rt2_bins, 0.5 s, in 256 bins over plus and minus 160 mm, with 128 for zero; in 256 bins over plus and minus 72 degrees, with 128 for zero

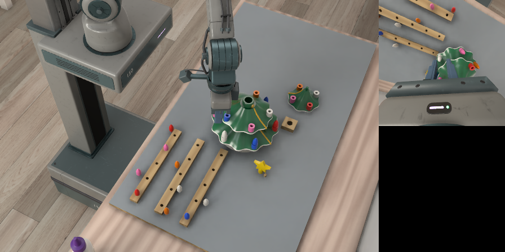R 511 -158 164, 0 0 -100, -46 89 0, 23. Base. Camera 786 -859 1155, -27 52 -81, 89 46 0

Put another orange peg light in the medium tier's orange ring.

0 101 79 92 128 128 164 203 128 128 128
